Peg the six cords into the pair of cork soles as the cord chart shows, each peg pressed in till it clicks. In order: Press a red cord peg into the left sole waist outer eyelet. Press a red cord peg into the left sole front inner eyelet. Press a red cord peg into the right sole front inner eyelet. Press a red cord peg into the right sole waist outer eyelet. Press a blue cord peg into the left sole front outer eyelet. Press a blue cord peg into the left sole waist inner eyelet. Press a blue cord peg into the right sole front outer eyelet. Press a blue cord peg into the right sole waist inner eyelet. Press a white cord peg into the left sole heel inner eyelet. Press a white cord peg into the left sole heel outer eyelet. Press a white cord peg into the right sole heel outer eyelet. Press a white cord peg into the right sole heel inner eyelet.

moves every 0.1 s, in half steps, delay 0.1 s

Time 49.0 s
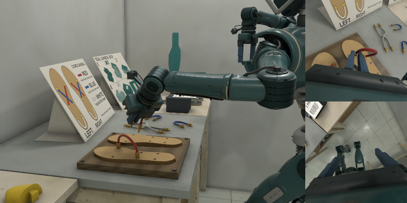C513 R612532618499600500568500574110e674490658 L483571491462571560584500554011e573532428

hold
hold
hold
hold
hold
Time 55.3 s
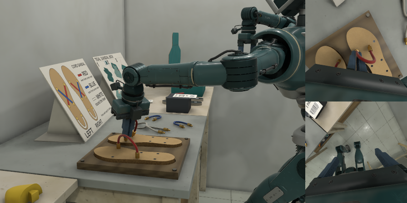C513 R612532618499600500568501574110e674490658 L479582488483595527584500554005e554523436

L501530498
L501536498
hold
L500532500
hold
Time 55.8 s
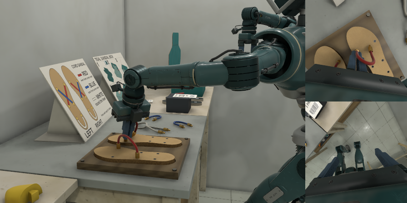C513 R612532618499600500568501574110e674490658 L479583488482594527584501554005e554523436

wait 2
L501520498
L501512498
L500506500
L500502500498500499513
L500502500498500499500
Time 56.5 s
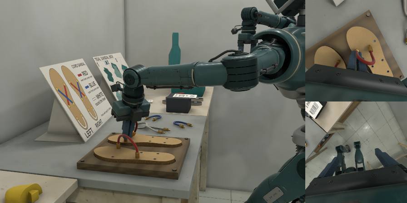C513 R612532618499600500568500574110e674490658 L479583488483595527584500554005e554523436

hold
hold
L503500500
L505494494502500501500
L511488485503500502504
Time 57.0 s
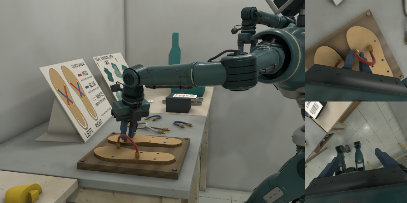C513 R612532618499600500568500574110e674490658 L479583488483595526584500554018e554523436

L519478481505500504500
L527468483505500504500
L532462496506500505500e539518481
L534464515509500504500
L529472524509500504500
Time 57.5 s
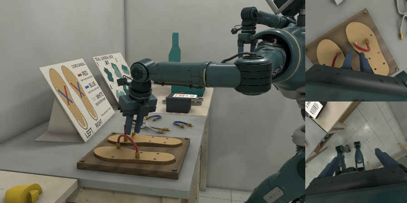C513 R612532618499600500568500574110e674490658 L485576485480593531584500554022e564526431

L524480525508500503500
L511494518505500504500
L502504511503500502500
L499506504
hold
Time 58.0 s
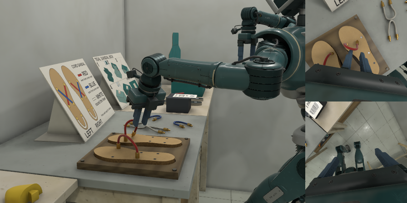C513 R612532618499600500568500574110e674490658 L489573490477591535584500554022e566527430

hold
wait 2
L498508503503500502500
L496516505508500503500
L495524506512500507500
L493526510517500510500
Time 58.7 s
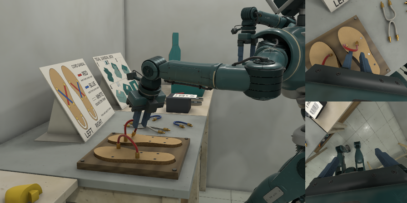C513 R612532618499600500568500574110e674490658 L489575490476589539584500554022e567528430

L493530512521500513500
L492530514521500513500
L491526516518500513500e514520498
L487522521515500511500e503522502
L485510524509500504500
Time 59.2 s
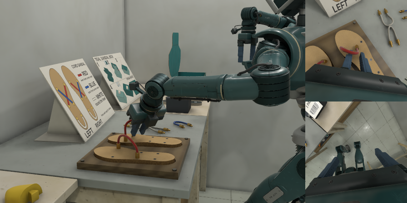C513 R612532618499600500568500574110e674490658 L486583494466578552584500554022e571532429

L484500525506500502500
L489496519
L492496514
hold
hold
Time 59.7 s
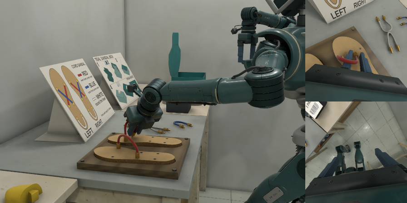C513 R612532618499600500568500574110e674490658 L483583499465576555584500554022e567531430

hold
L500500500500500500478
hold
hold
hold
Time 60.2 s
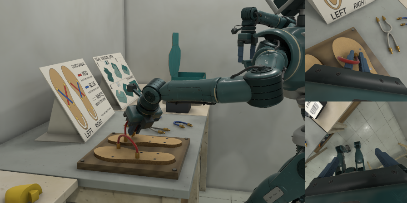C513 R612532618499600500568500574110e674490658 L483583499465576555584500554012e567531430

hold
hold
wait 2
L500494500496500495500
L503486500493502490500
L513482499487506483500
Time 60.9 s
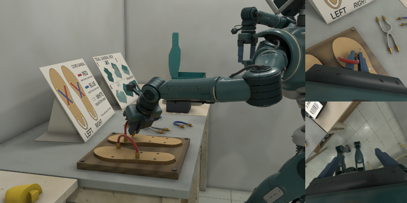C513 R612532618499600500568500574110e674490658 L483581499468578554584498554011e565530431

L526486499483506475500
L534492500481506469500
L539500501479506467500
L540502502479506465500
L540504502479506465500
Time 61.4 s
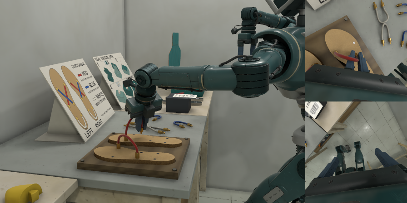C513 R612532618499600500568500574110e674490658 L492580499494591541585483551011e558525434

L535504503480504466500
L528504503482502470500
L519504501487500478500
L510504500491500486500
L504502501496500492500
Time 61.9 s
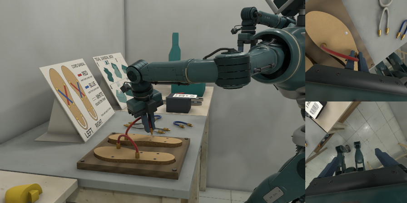C513 R612532618499600500568500574110e674490658 L498581500517595528580470552011e549522439

L502500501
hold
hold
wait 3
Le500492497
Le498484499
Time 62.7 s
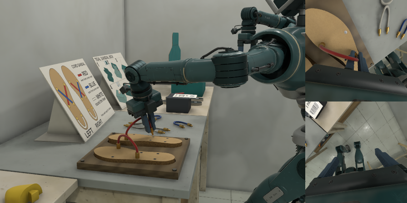C513 R612532618499600500568500574110e674490658 L498581500518594528579469552011e549521440

L500500500
Re501498498 Le499484502
hold
Re501500498 L501500498e499484502
Le500482503
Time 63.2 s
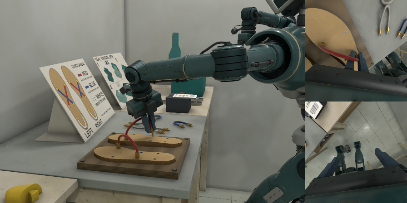C513 R612532618499600500568500574110e675489658 L498581500518594528580469552011e548517440

hold
L500498500e499484504
Le500482503
Le500480503
hold
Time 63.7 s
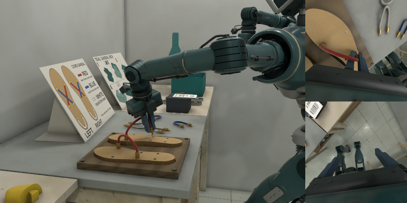C513 R612532618499600500568500574110e675490658 L499581500518594528579469552011e548513441

Le496484505
Le495478506
L500500500e494478508
Le498476506
Le497474508
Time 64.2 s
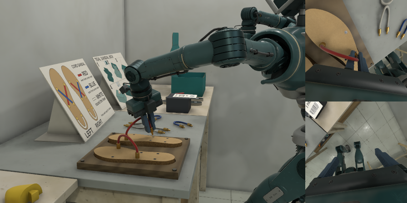C513 R612532618499600500568500574110e675489658 L498581500518594528579469553011e547508442

L502498501e496474509
Le495474511
Le496468512
Le494466515
L500500503500502500500e495464516
